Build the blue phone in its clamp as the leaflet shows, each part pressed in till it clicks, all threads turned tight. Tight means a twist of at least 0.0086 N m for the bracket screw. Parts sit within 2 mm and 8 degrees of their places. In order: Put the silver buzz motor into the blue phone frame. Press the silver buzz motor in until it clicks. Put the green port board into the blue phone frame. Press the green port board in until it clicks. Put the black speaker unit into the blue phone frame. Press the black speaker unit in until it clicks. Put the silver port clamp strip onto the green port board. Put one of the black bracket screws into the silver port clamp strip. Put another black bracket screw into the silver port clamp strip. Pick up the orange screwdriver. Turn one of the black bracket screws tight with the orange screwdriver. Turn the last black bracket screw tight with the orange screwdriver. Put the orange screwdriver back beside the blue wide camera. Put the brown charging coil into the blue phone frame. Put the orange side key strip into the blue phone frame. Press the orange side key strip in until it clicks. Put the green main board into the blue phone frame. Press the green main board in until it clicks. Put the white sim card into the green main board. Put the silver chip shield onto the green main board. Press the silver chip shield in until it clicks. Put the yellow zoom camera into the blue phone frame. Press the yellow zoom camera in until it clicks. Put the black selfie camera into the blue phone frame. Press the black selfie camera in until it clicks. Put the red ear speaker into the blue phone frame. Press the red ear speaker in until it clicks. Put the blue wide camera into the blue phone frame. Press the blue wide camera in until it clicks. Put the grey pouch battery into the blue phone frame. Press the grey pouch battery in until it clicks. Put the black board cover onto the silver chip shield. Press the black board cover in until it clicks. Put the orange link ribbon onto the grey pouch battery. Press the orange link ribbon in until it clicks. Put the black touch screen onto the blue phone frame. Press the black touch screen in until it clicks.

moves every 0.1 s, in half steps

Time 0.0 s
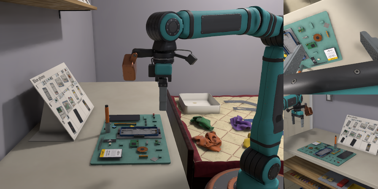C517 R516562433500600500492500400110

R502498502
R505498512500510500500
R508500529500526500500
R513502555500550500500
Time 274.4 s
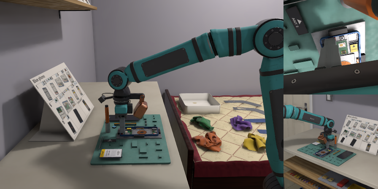C517 R479612488500600500499500600000

R508506500
R504510500
R502510500
R502512498
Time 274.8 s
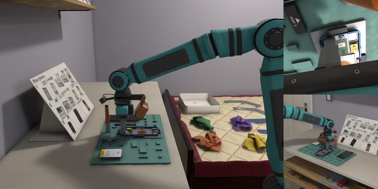C517 R479613488500600500499500600000

R500514498
R500514498
R500514498500500500500
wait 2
R500500498
R502486498500500500500
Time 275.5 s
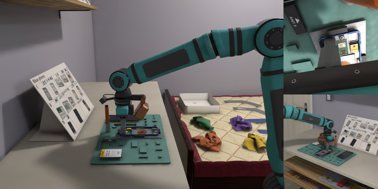C517 R479613488500600500499500600000

R502478498500500506500
R502472500500498512500
R498476510500486518500
R490484520498468520522
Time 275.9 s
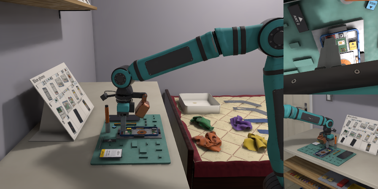C517 R479610488496600500498500600000

R479488535497444520500
R472488548496426518500
R468490555496414513500
R467494559498410508500
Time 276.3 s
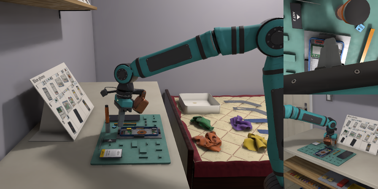C517 R475608496485599493458500591000

R467498557499408502500
R467500555502412501500
R474502546502424501500
R479502534501442501500
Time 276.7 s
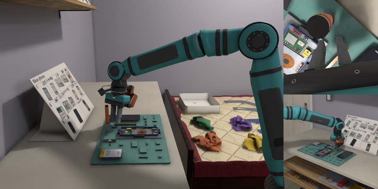C517 R469608506490598486418500557022

R489500520500466500500
hold
hold
hold
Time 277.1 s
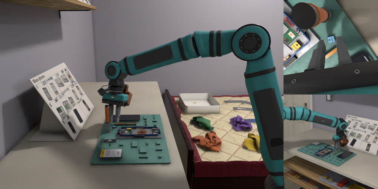C517 R467609508492598484410500544022

R502512499
R502524499
R502530499
R502524499
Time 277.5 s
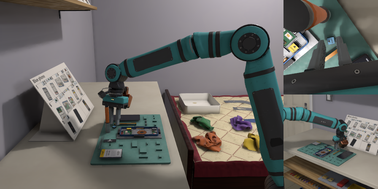C517 R467612509492598484410500544022

R502516499
R502510499
hold
hold
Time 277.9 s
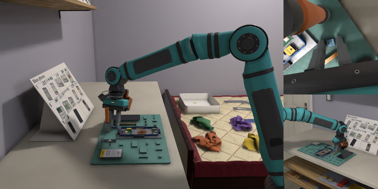C517 R467615509492598484410500544022

R503498496500498500491
hold
hold
hold
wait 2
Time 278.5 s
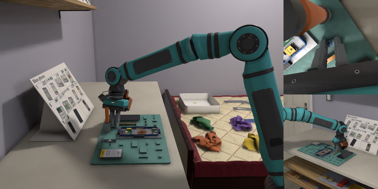C517 R467615508493598484410500543015

R502484499
R502474499
R502470499
R498474501503502501500
